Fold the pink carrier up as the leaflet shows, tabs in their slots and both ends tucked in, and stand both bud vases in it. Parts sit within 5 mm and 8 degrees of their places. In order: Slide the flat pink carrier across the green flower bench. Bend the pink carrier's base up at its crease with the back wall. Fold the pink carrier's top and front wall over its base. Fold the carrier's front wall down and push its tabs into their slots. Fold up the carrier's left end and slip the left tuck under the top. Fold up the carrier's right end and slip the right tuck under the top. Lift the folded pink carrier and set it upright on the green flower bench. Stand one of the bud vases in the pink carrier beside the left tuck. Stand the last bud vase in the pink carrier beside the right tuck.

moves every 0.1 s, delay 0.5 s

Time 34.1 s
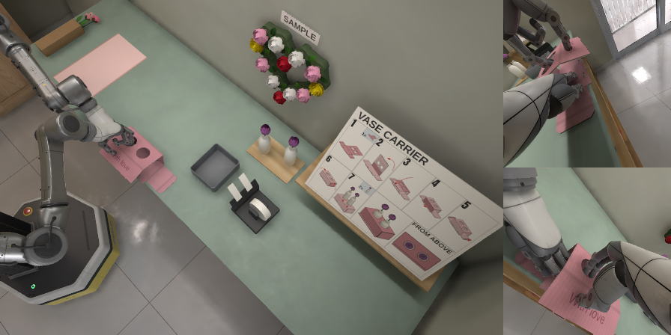C566 R383763381507597479568511573039t514524634i525577635m507581634r489545565e358732288 L363788401502600490422507563039t531395601i529345604m505335610r480344606e273715470

R498504496501501505500t498489499i500508500m500508500 Lm499509509
R497503496499500502500t499491499 Lm499510509
R496503496t500497500m500503500 Lm499508508
R496502495501500500500t500501501
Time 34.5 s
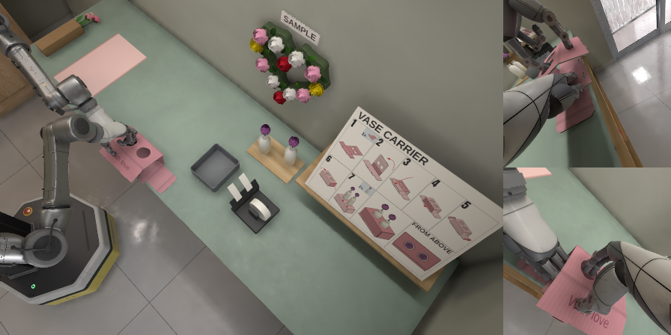C566 R385763382495599484566515574054t513515634i525585636m507586635r489543571e358732287 L363788402502600490422507562039t531395601i529345604m505334610r480344606e273715470

R496501495503500498500t500503501 Lm499507506
R497500495503500497500t500503500 Lm498507505
R498501497t500503500 Lm498505504
R499501498501500499500 Lm498505503
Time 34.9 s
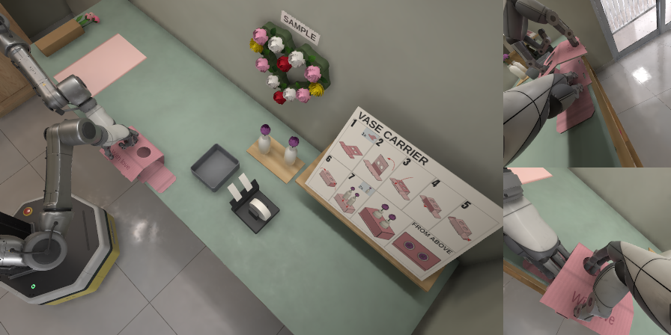C566 R384765381487598486565519573074t511504633i525594636m507594636r489543571e358732285 L363787401502599490422508562038t531395601i529345604m505336612r480344606e273715470

Rt500502500 Lm499506504
Lm499507506r500499498
Lm499504503
Lm499502502r501500500
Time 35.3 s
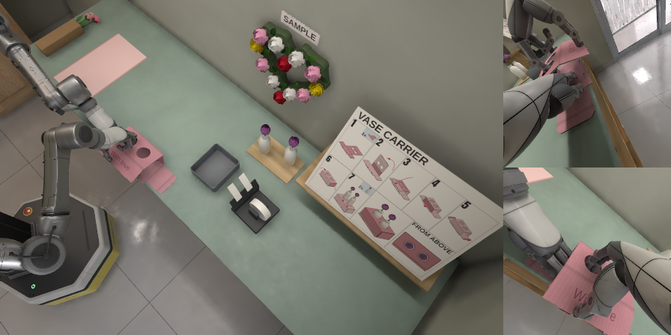C566 R382765380489599488565516574073t511505634i525594635m507595636r489543571e356734282 L363787401502599490422508562039t531395601i529345604m505335612r480344606e273715470

R499501498502500498500t500502500 Lm499507508r501501501
R497505496506500495500 Lt500501501m499507509
R495508494509500493500 Lm499508510r500502502
R495509493509500492500
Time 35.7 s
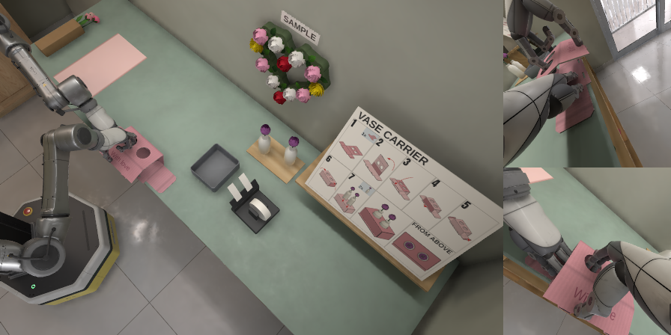C566 R382766379490599489565515574072t511507634i525594635m507595636r489543571e356735282 L363788401501600491422507563039t531395601i529345604m504334608r481343605e273715469

R495508494509500491500 Lm499508509r500501502
R496508495509500492500 Lm499506508r500501502
R496509496509500493500 Lm499507508
R497509497509500493500 Lm499508509r500501501
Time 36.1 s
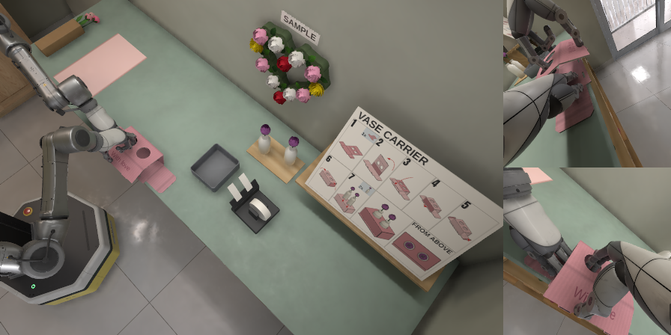C566 R382767379493600493566510575071t512507634i525594635m507595636r489543571e354737279 L363788402501600491422506563040t531395601i529345604m505333607r481343604e273715469

R498510497510500491500t500499500
R498513496512501489500 Lm499509509r500500499
R498512496510501490500m500499500 Lr500501501
R498506497506500495500 Lr500501501
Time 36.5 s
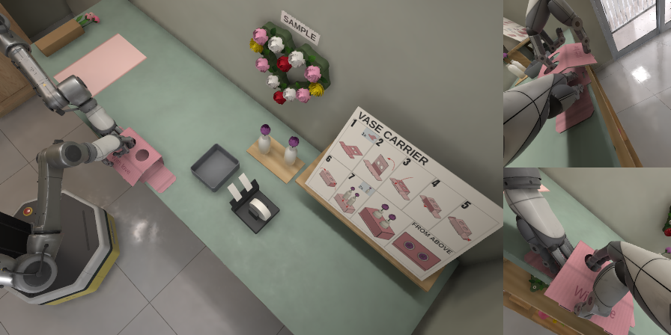C566 R381770377505600506566492575070t512508634i525594635m507595636r489543571e347743271 L363788401501600491422507562040t530396601i529345604m504333609r481343605e273715470

Lm500509510
hold
R500500500 Lr500499500
Ri501499500
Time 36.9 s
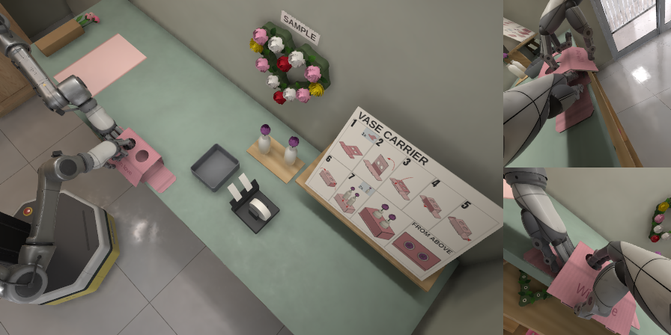C566 R380774377518596520564473572071t512508634i525594635m507595636r489543571e337750264 L362788402501600490422507562040t530396601i529345604m505333609r481343605e273715469

Rt499491500i500501500r499496501 Lm499509509
Rt499494502i499500500r498499505 Lr500500499
Rt499497502r499500506 Lr500499499
Rt499491499i500499500r499502508 Lm499509509r500500499
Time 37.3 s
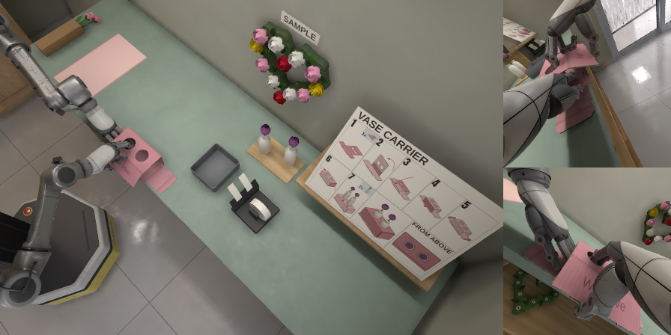C566 R380776377522594525563467570072t511507634i525595635m507594636r489543571e332752262 L363788401501600490422507562040t530396601i529345604m505334610r481344606e273715470

Rt498484495r499502508 Lr500501501
Rt497480493r499502507 Lr500501501
Rt499490496r500500505
Rt500501501r501497502
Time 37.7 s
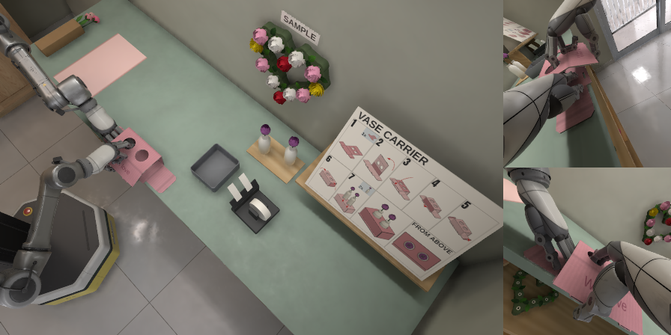C566 R380776377522594525563467570079t510500634i525596635m507594636r488541573e332752262 L363788401501600490422507562040t530396601i529345604m505334610r481343605e273715469

Rt501507503r502495499
Rr503495499
Rr503495499
Rr502495500
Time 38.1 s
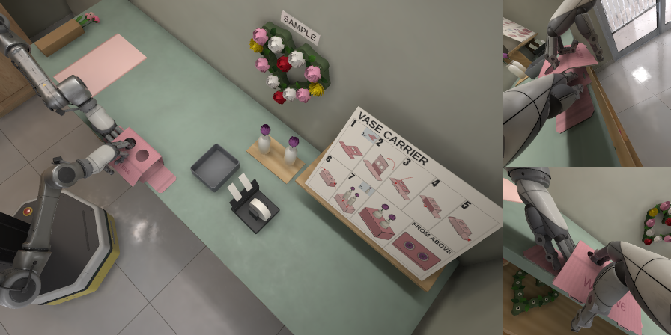C566 R380776377522594525563467570094t508485631i525595635m507594636r487543583e332752262 L363788401501600490422507562040t530396601i529345604m505334610r481344605e273715469

Rr499497502 Lm499510510
Rr498500506
R499499498498500501500r498503508e509495500
R496495495493500506500r498504509e519489502
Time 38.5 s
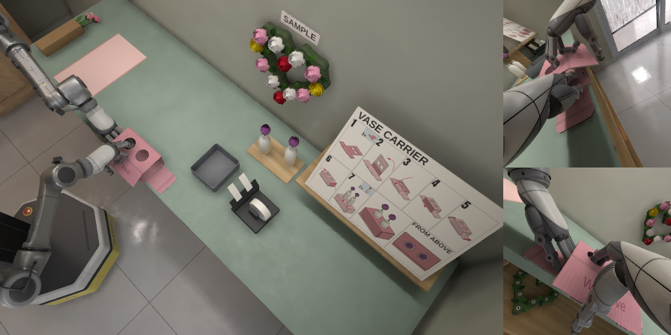C566 R380776377522594525563467570092t508487632i525595635m507594636r489538584e332752262 L363788401501600490422507562040t530396601i529345604m505334610r481343605e273715469

R495492494489500510500r499505509
R495491495487500512500r500505509
R496491496486499513500r501504507
R498491498485499513500r501500504
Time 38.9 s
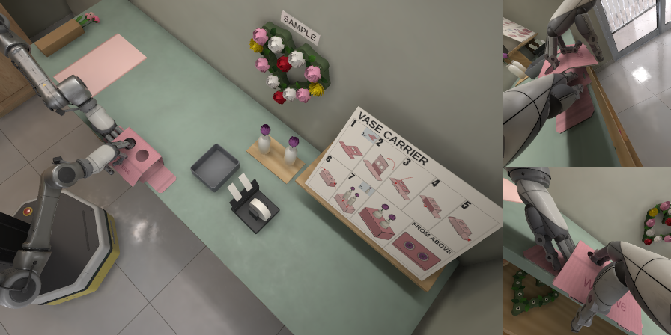C566 R380776377522594525563467570091t509488632i525595635m507594636r489534586e332752262 L363788401501600490422507562040t530396601i529345604m505334610r481343605e273715470

R499491499488500511500r501496501
R499494500493500506500r501494500 Lm499509510
R499498499r500497501
Rr500500504
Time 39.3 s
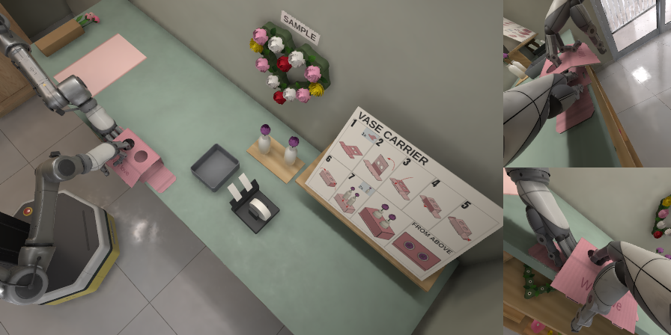C566 R378773374510599512566485573091t508488632i525596635m507594636r488539597e341747265 L363788401501600490422507562040t530396601i529345604m505334610r481343605e273715470

Rr500501505 Lm499509509
Rr500501504 Lm499508509
Rr500501502
Rr500501501
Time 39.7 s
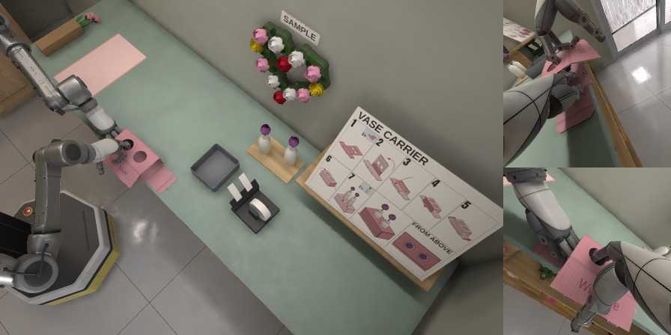C566 R377771373495600495566507574091t509488632i525596635m507594636r489537601e350741272 L363788401501600490422507562040t530396601i529345604m505334610r481343605e273715470

R500500499r499501502 Lm499512512
Rr499501502 Lm499513512
Rr499501503
Rr500501502 Lm499510509
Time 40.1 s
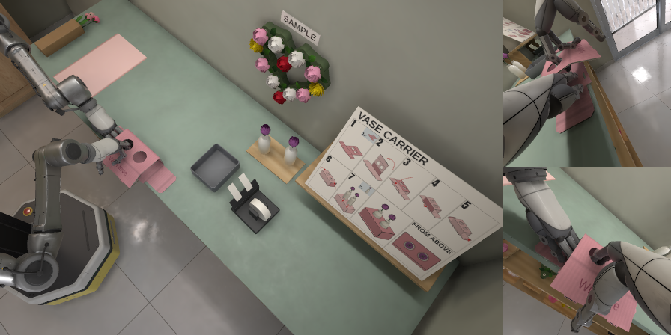C566 R377771373495600495566507574091t509488632i525596635m507594636r489537606e350741272 L363788401501600490422507562040t530396601i529345604m505334610r481343605e273715470

Rt501506501r500503504 Lm499508508
Rt502512502r500504505 Lm499508508
Rt503522503r500505506
Rt503522502
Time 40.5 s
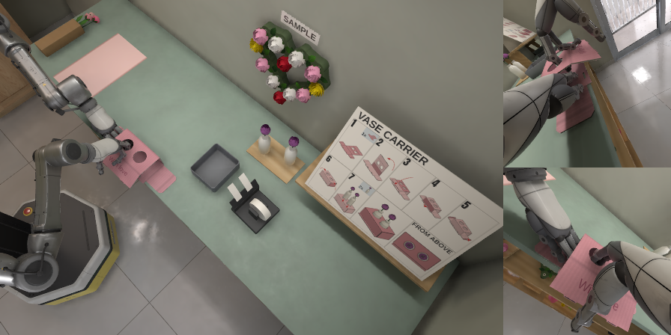C566 R377771373495600495566507574091t509488632i525596635m507594636r488537608e350741272 L363788401502600490422507562040t530396601i529345604m505335611r481343605e273715470

Rt503519500r501502502
Rt502513499i500499500r500500498
Rt501508499r500498496
Rt501504499r500497495
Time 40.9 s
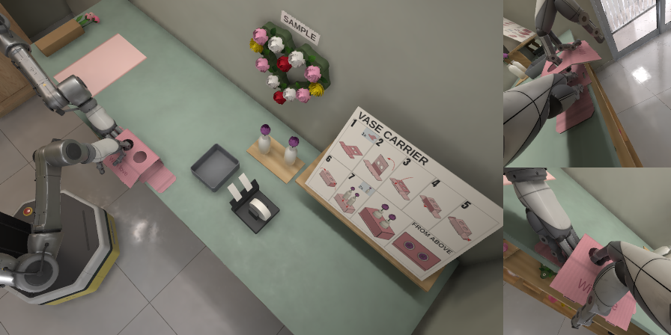C566 R377771373496600495566507574084t509494634i525596635m507594636r488539611e350741272 L363788401501600490422507562040t530396601i529345604m505334610r481343605e273715470

Rt501503499
Rt501504498r500499500
Rt501504498
Rt501504499r500501502
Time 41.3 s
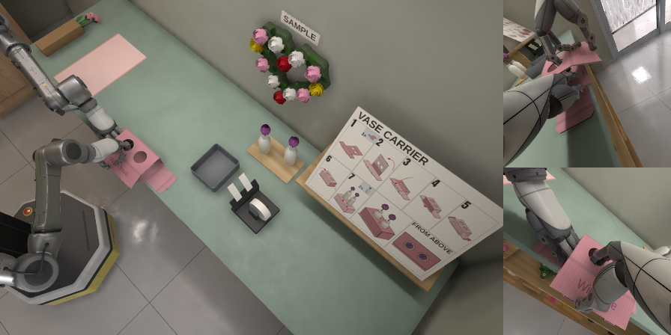C566 R377771373496600494566507574060t513519635i525596635m507594636r489540613e350741272 L363788401501600490422507562040t530396601i529345604m505334610r481343605e273715470

Rt501505499
Rt499496501i501499500m500499500r500498492
R501500502502500498500t499494501m500495500r501503464
R503501506504500496500m500492500r501506463
R503501505507500494500m500490500
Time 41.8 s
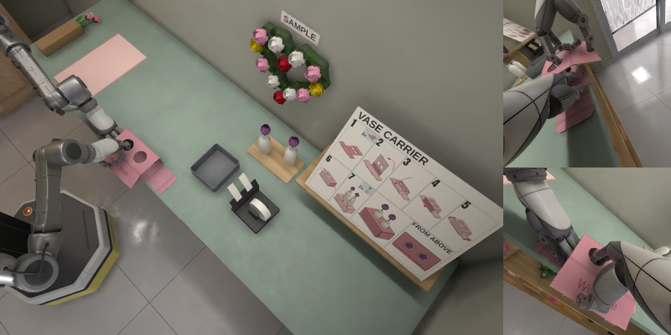C566 R377771373495600494566507574055t514524633i525596635m507594636r488538610e350741272 L363788401501600490422507562040t530396601i529345604m505334610r481343605e273715470

R503500503509499493500t500498500m500489499 Lm499509510
R502500502509500492500t500498500m500489499
R502500502509500492500t500503500i500497500m500499499 Lm499510510
R502501502508500493500t501517498i499490500m499496498r500500498 Lm499509509
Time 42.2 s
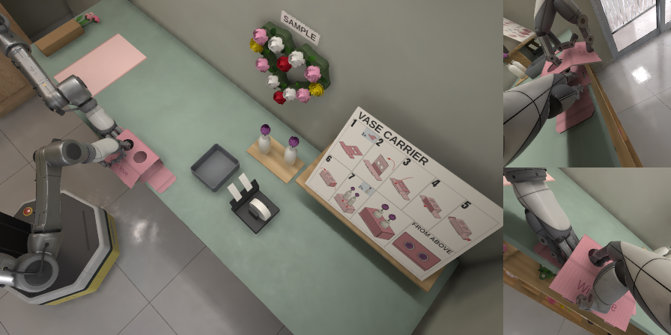C566 R377771374497600496567505574056t514521634i526595635m507591636r489537584e350741272 L363788401501600490422507562040t530396601i529345604m505334610r481343605e273715470

R503500501507500494500t503530494i499485500m499491497r500500497 Lm499509509
R502499501507500494500t503532491i499485499m499487496r500500497 Lm499510510
R502499501508500493500t502526492i499484498m499485496r500500497
R501499500508500493500t500520494i499484497m499483495r500500497e488507492
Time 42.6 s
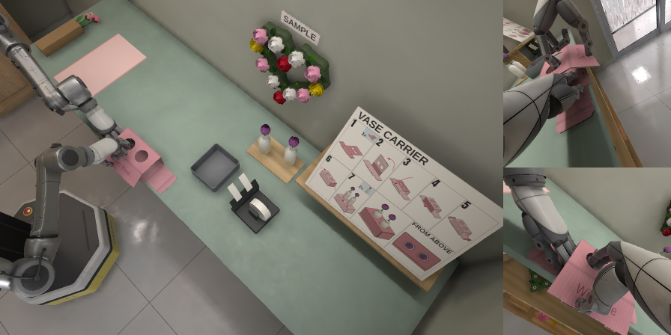C566 R379771377507599508566489574054t513516634i526595635m507579635r489544571e346744269 L363788401501600490422507562040t530396601i529345604m505334610r481343605e273715470

R500500499507500494500t499518495r500500497
R500501499505501495500t499517495m500488497r500500497
Rt498513496i501495500m500494500r500501497
Rt496506499i501500501m500498502r500501497
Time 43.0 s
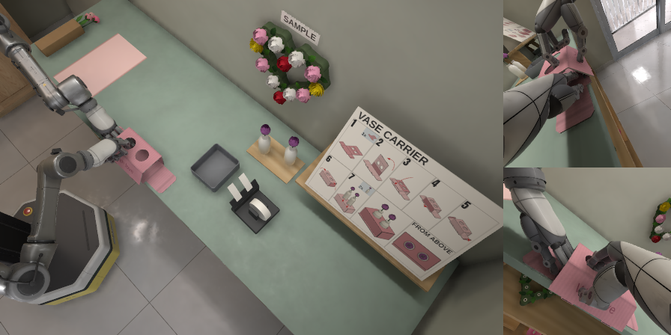C566 R380771378516597518564476573026t516536631i525582635m507574633r489544568e341748266 L363788401501600490422507562040t530396601i529345604m505334610r481343605e273715470

R499499499501500500500t495500500i501502501m500501502r500501497
Rt495497501i501503501m500502501
R500500499t496496501i501503501r499501499
Rt497497501i500503500m500501500r500500501
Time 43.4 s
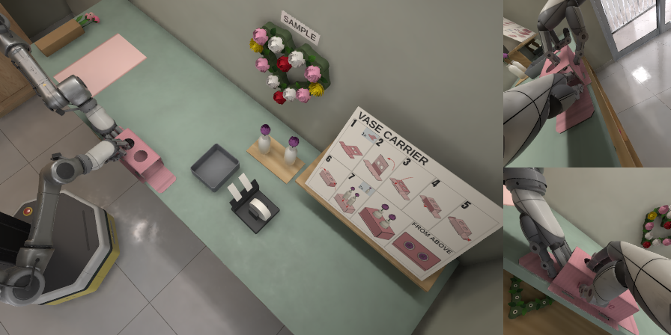C566 R381772379523594525562466570011t517541631i524572633m507565632r489544564e336750263 L363788401501600490422507562040t530396601i529345604m505334610r481343605e273715470

Rt497499500i500501500r500500503
R499499498t498500500m500499500r500499503 Lm500510510
R498499497t499500500r500499503
R497499497r500499503
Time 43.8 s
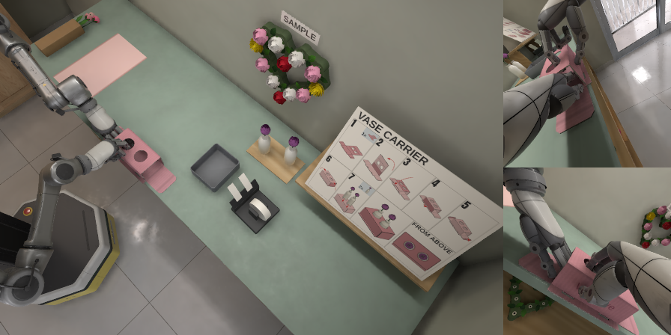C566 R381771378523594526562465570019t516537633i526576635m507568635r489545561e335751263 L363788401501600490422507562040t530396601i529345604m505334610r481343605e273715470

Rt499492500i500496500m500506500r500499506
Ri500494500m499506500r500499506 Lm499510510
Rm499506500
Rt500498501i500493500
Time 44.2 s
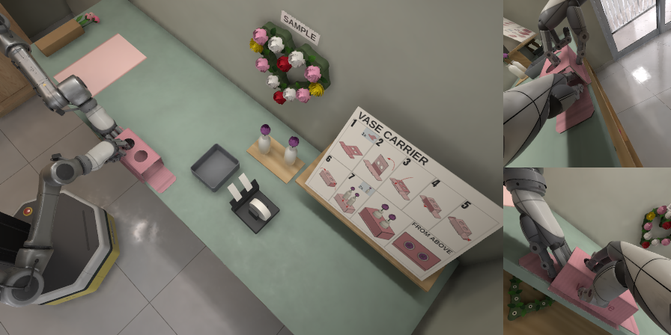C566 R381771378523594526562465570023t516535634i526578635m507569635r489545564e335751263 L363788401501600490422507562040t530396601i529345604m505334610r481343605e273715470

R499500499t500503501i500498500m500496500 Lm498510510
R501499500t501504500
R501499501t501505500m501495500
Rt501504500i500499499
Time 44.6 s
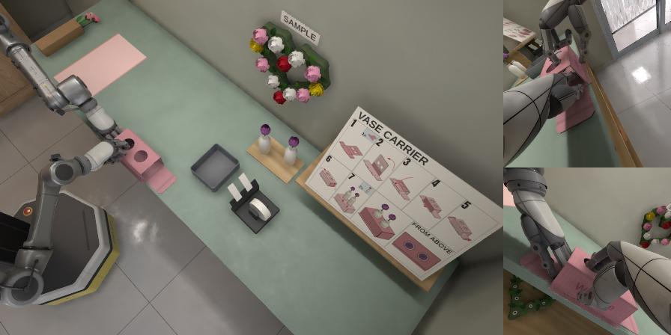C566 R381771378523594526562465570032t515528634i526578636m507575635r489543570e335751263 L363788401501600490422507562040t530396601i529345604m505334610r481343605e273715470

R500498500t500503499i499495499m500499499
Rt500508497i499492498m499497498r500501497
R500497499t501513495i499490498m499494497r500500497
R499496499t500510497i499493498m500495498r500500497
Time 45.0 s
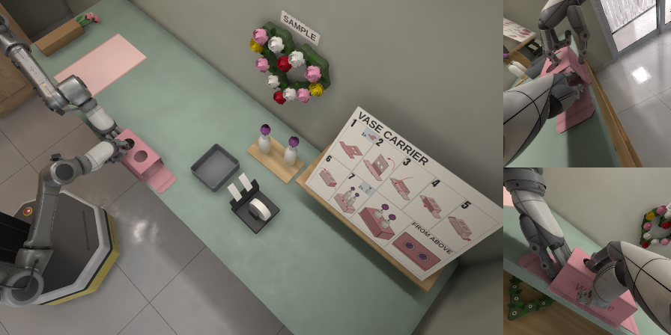C566 R381771378523594526562465570029t515530634i526577636m506573636r489543571e335751263 L363788401501600490422507562040t530396601i529345604m505334610r481343605e273715470

R499494499t500510498i500493499r500500497
R499493499t500511497m500495499r500500497
R499493499t500512497r500500497
Rt501514495i499492498m499494498r500501497 Lm497510510
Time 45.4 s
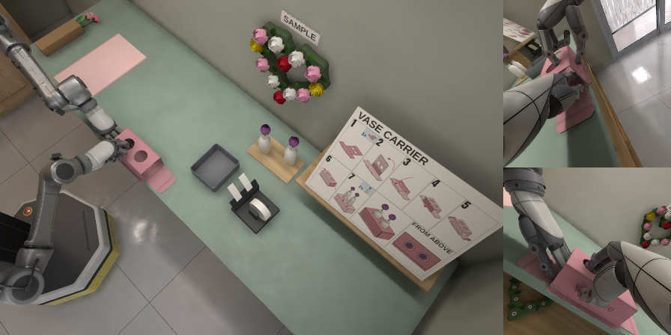C566 R381771378523594526562465570020t516535633i525573635m507570634r489544569e335751263 L363788401501600490422507563040t530396601i529345604m505334610r481343605e273715470

Rt501515495r500501497
Rt501515495r500501497
Rt501515495
Rt502522492i499489497m500491496r500501498 L498504500504499504500
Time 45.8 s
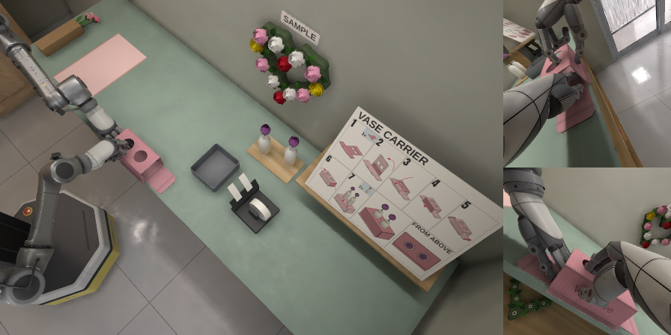C566 R381770378522594525563466570019t516535633i525571635m507568634r489544566e336750263 L363788401502600490422507563040t530396601i529345604m506334610r481343605e273715470

Rt502525490i499487496m500489495r500502499 L498504500507499504500m496511511
Rt502526490 L497503500510499503500
Rt502526490m499491496 L497504500511499503500
R499495499t502526490 L498505500510499504500
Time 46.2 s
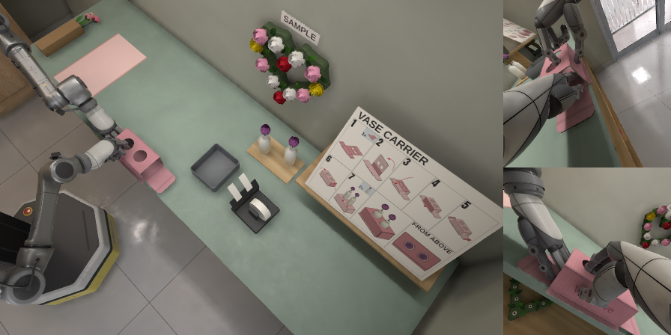C566 R381770379522594525562466570018t516535633i525571635m507568634r489545562e336750264 L363788401502600490422508563040t530396601i529345604m506334609r481343605e273715470

R499494499t502526490 Lm497513513
R499492499t502526490i499488497m499492497 Lm497513514
R498492500t502525490 L498506501m497514515
R498492500t502524491i499489497
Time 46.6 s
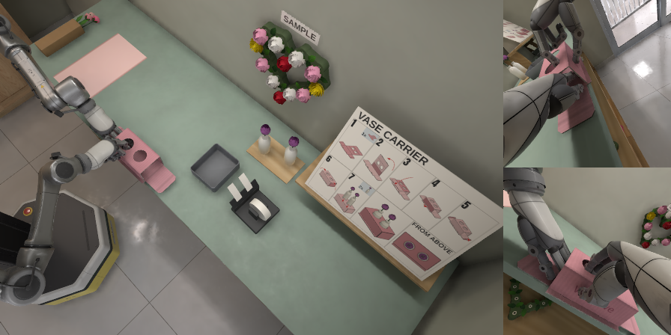C566 R381770378522594525563466570016t516536633i525570635m507566634r489547561e336750264 L363787401503600497422504563041t530396601i529345604m504333608r481343605e273716469

Rt500518493i499490497 Li501499499m498513513
R498499500t500516495i499492498m500494498 Li502500499
Rt500515495m500495498
Rt499513495i500493498 Li503500500
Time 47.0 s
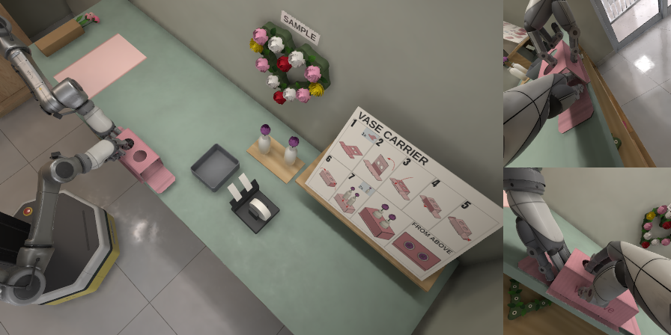C566 R382769378522594525563466570012t517539633i525569635m507565634r489547561e337750264 L363787402504600502422502563040t530395601i529344604m504333609r481343605e273717468

Rt499511496i500494498m499496498 Li503501501m498513513
Rt499510497i500495499m499497499 Li503502502
Rt498509497m499498499 Li503502502
Rt498510497 Li503502502
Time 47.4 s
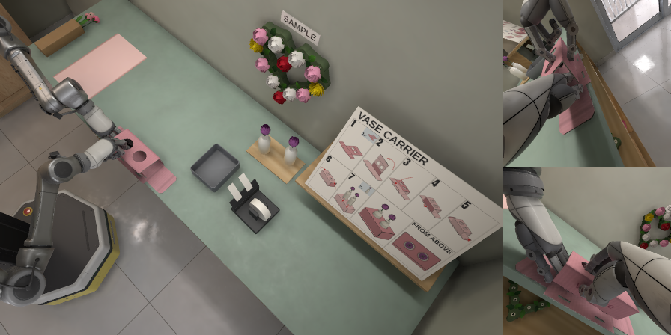C566 R381768378523594526563466570009t517540632i525567635m507564634r489547561e337750264 L363787402504600502422502563040t530395601i527344603m504334610r481343605e273717468

Rt498509497i500495499 Lm499513513
Rt498509498 Li502501501
Rt498509498m500497499 Li502501501
Rt499506498i500496499m500498499 L498506500503500505500i501501501
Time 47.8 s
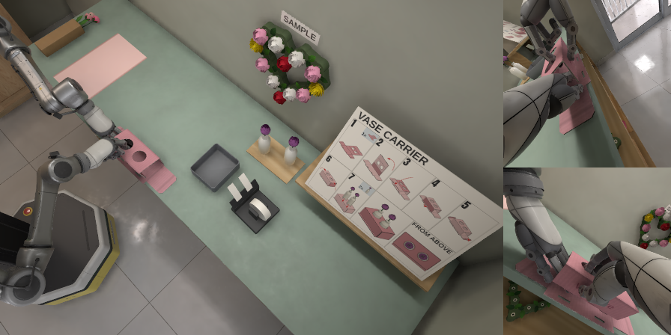C566 R381768378523594526562466570011t517539633i525568635m507564634r489547561e337750264 L363787402504600502422502563040t530395601i528345604m504334609r481343605e273717468

Rt500502499i500499500m500499500 L498506500500500506500
Rt500500499i500501500m499500500 L498506501497500506500
R498504500 L498506501495500506500i500499499m500514512
R498506500i500499499m500499499 L498505501495500505500e509490502
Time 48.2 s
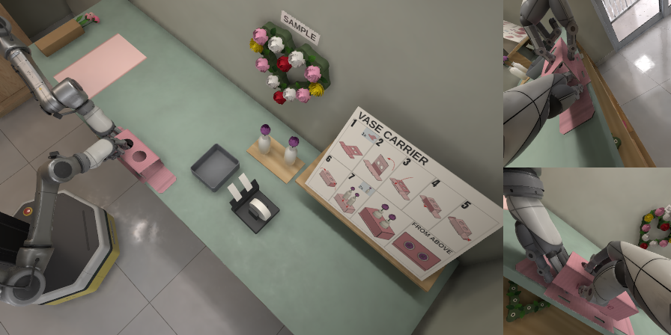C566 R381768378523594526562466570012t517538633i525568635m506565634r489547561e337750264 L363787402504600502422502562039t530395601i530346605m504334609r481343605e273717468

R498504499 L497504500498500505500i499499499m500513512
Rt499498501m501499500r500497511 Li499499499m500514513
Rt500503500i500496500m500497499r500497510
Rt501510498i500493499m500494498r500499504
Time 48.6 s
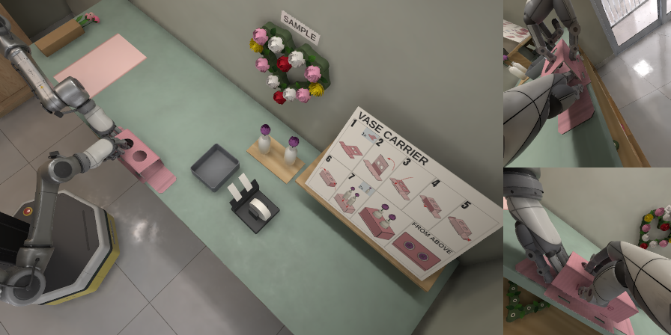C566 R381768378523594526562465570016t516536633i525571636m506567635r489547561e337750264 L363787401503600496422505563039t530395601i530347606m504334610r481343605e273717469

Rt502516495i499492498m499492497r500500497
Rt501512497i499494498m499494498
Rt501508498m500496499r500500497 Lm501513513
Rt500504499i500497499m500498499r500501497
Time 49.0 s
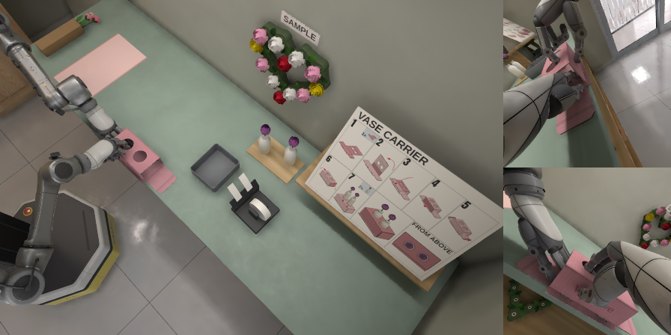C566 R381769378523594526562465570020t516533634i525571635m507567636r489544566e336750263 L363787401501600491422507563039t530395601i529345605m504336611r481343605e274714470

Rt500502499i501498500m500499499 Lm501512512
Rt500501500i501499500 Lm501511511
Rt500501500i500499500m499500500r500500501 L498504500
Ri500499500r500500502
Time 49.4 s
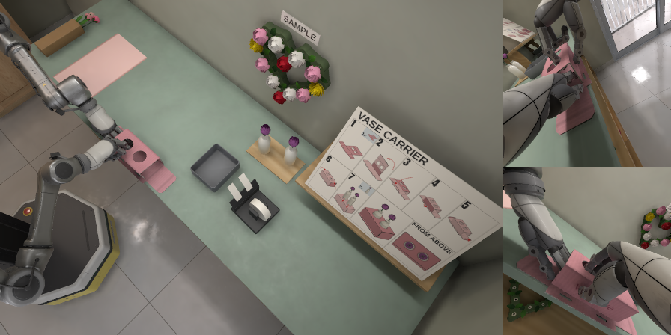C566 R381769378523594526562466570013t516537633i525568635m506564635r489544566e336750263 L363787401501600491422507563039t530395601i529345604m504336611r481343605e274714470

Rm500499500 Lm501511511
Rt500502500r500499502
Rm500499500r500499502
Rt500502500r500499502 Lm501511510
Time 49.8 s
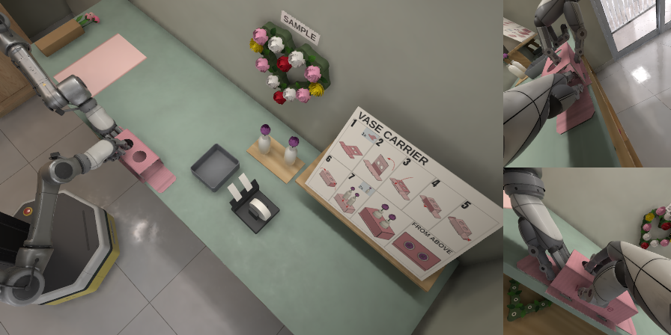C566 R381769378523594526562465570017t516534634i526569635m507565635r489545564e336750263 L363787401501600491422507562039t530395601i529345604m504335611r481343605e274714470

Rr500500502
Rt500501499
R500500499502500498500r500500502 Lm501510510
R500502499504500496500 Lm501511511
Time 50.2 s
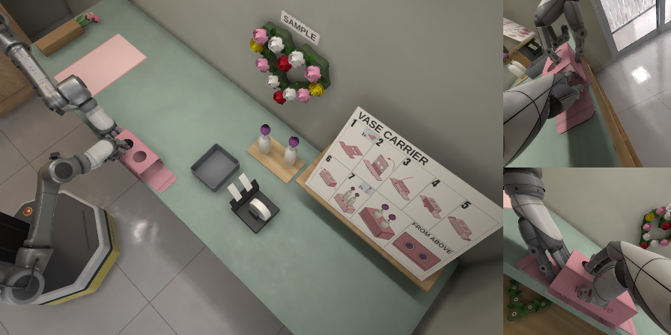C566 R381769378523594526562466570019t516533634i525570636m507566636r489544566e336750263 L363787401501600491422507562039t530395601i529345604m505335611r481343605e274714470

R499504499505500495500t501503500
R499504499505500496500t501508498i500497499m500497498r500500499 Lm501510511
Rt502511498i500496499m500496498r500500497 L498503500502500503500
Rt502509498 Lm501510510
R500501500t502510498i499494499m500495499r500500497 Lm501509509
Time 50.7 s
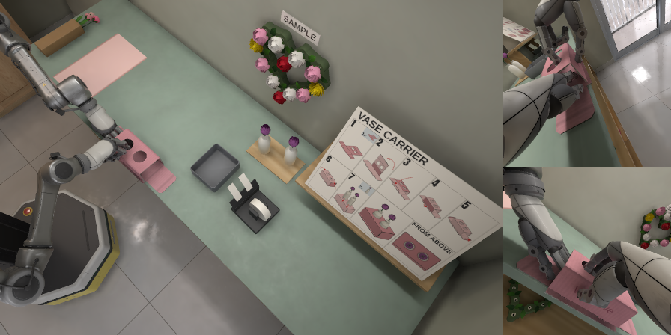C566 R381770379523593527562464570020t516532634i526570636m507567636r489544569e335751263 L363787401501600491422507562039t530395601i529345604m505335610r481343605e274714470

Rt502509498r500500497
Rt501507498i500496499m500497499 Lm501510510
R499498500t501506499i500497499m499498499r500501497
R499497500t501504499m499499499r500501499 Lm501510509
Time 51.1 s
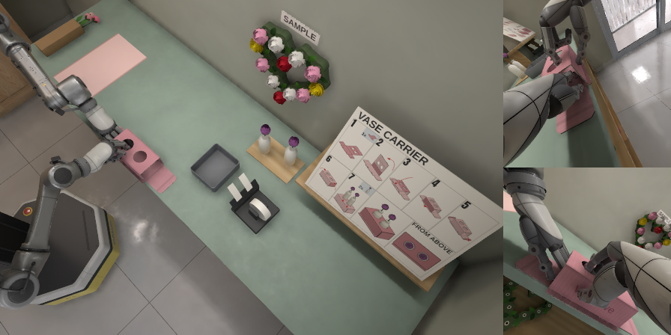C566 R381771379528591532560458567019t516533634i526571636m507567636r489544568e331753262 L363787401501600491422507562039t530395601i529345604m505335611r481343605e274714470

Rt501504499i500498499r500501500
R499497499t501504499i500498500r500500502
Rt502505499r500500503 Lm500510510
Rt502509498i500497500m500497499r500500501 Lm500511511
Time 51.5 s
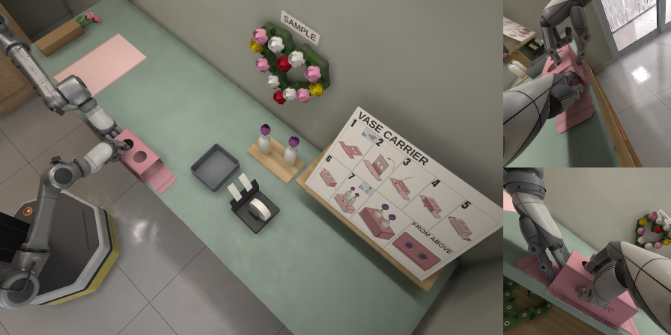C566 R381771379528591532561458567018t516534634i525570636m507566636r489544564e330753262 L363787401501600491422507562039t530395601i529345604m505335611r481343605e273714470

Rt502507499
Rt502506499m500498499r500500499
R500497499t502505499 Lm499511511
Rt501504499i500498499r500500501
